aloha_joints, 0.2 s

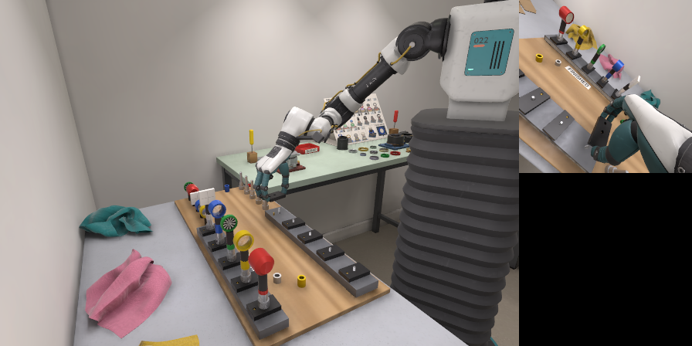R joints -11 47 110 22 -63 40, 413 -451 109, 1 0 -100, 94 -35 1, 51, tips 15 9 124, 24 75 125, 6 76 125, -10 42 56, -22 42 51. Torso joints 442. Base. Camera 1088 -24 459, -77 -54 -34, -56 83 -4
[-0.190, 0.815, 1.917, 0.391, -1.094, 0.696, 0.53, 0.015, 0.009, 0.124, 0.024, 0.075, 0.125, 0.006, 0.076, 0.125, -0.010, 0.042, 0.056, -0.022, 0.042, 0.051, 0.442, 0.000, 0.000, 0.000]

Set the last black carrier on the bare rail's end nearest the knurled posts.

[-0.246, 0.830, 1.981, 0.312, -1.170, 0.887, 0.38, 0.016, 0.025, 0.123, 0.023, 0.066, 0.124, 0.006, 0.070, 0.124, -0.011, 0.042, 0.056, -0.022, 0.042, 0.050, 0.442, 0.000, 0.000, 0.000]
